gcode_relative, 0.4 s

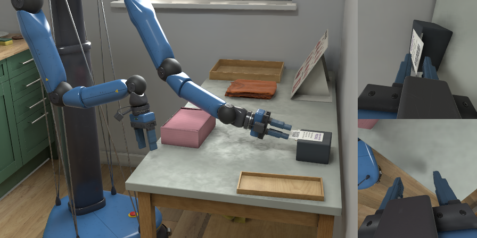R 457 32 800, 23 2 -97, 97 9 23, 62. L 740 447 842, 79 58 -21, -17 -12 -98, 25. Base. Camera 1857 -757 1530, -78 51 -37, 56 83 -3

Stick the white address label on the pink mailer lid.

T2 G91 G1 X9.1 Y5.9 Z-2.0
